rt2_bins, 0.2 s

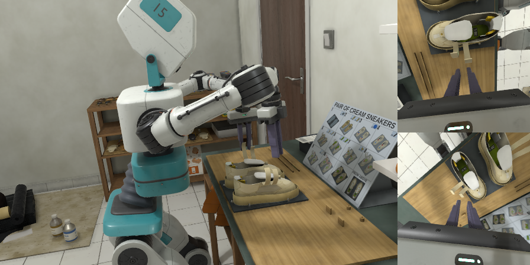R 441 -121 213, 7 -6 -100, 67 74 0, 21. L 408 197 130, 0 0 -100, -100 -3 0, 21. Base. Camera 83 -1161 635, 9 95 -29, 99 -12 -10

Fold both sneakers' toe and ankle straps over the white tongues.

0 121 113 127 132 131 79 214 128 128 128 128 128 128 213 128 128 128
